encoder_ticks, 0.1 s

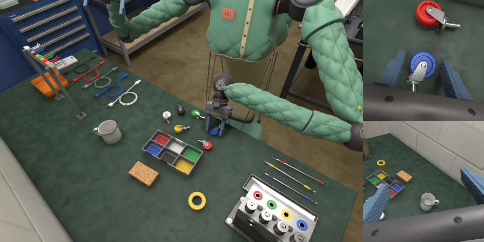R joints 12 58 31 144 -98 76 -7, 533 -386 482, 81 46 -35, 57 -73 37, 110. L joints 52 39 -84 137 -158 103 85, 540 73 24, 55 8 -83, -1 -99 -11, 54. Torso joints 671. Camera 1058 282 760, -52 -38 -76, -50 86 -9
2190,2703,2405,3684,927,2913,1972,110,2642,2494,1090,3604,255,3224,3010,54,671

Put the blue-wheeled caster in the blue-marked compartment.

2190,2703,2405,3684,927,2913,1972,110,2642,2494,1090,3604,255,3224,3010,14,671
